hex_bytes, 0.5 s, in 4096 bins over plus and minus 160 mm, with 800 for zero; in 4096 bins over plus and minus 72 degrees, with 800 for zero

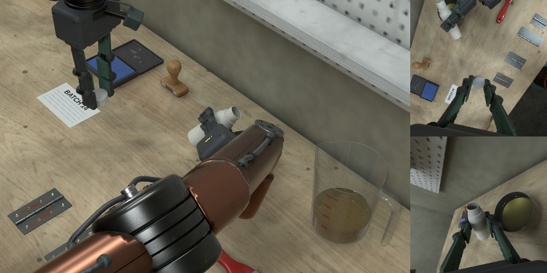R 26 857 920, -11 37 92, 70 69 -19, 36. L -179 751 892, 0 100 0, -59 0 -81, 30. Camera 950, 0 69 72, 100 -1 0

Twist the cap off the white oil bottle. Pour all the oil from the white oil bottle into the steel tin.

7DE7D2850829817A3ED29800800800800800800DD7
